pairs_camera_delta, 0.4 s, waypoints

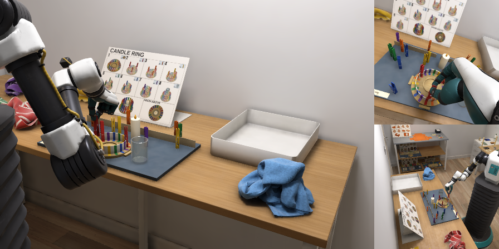R -290 -26 1254, -33 78 54, 56 -30 77, 0, tips 15 38 124, 16 54 125, 6 45 63, -10 43 56, -22 41 51. Base. Camera 586, 3 -93 -36

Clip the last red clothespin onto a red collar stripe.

position x=-1 y=+30 z=+12 rotation rx=-0.7 ry=+0.5 rz=+0.3 thumb thumb_x=+2 thumb_y=+13 thumb_z=-4 index index_x=+2 index_y=-13 index_z=-5 middle middle_x=+0 middle_y=-1 middle_z=+0 ring ring_x=+0 ring_y=+0 ring_z=+0 little little_x=+1 little_y=-1 little_z=+0 | base forward=+0 left=+0 turn_left=+0.0
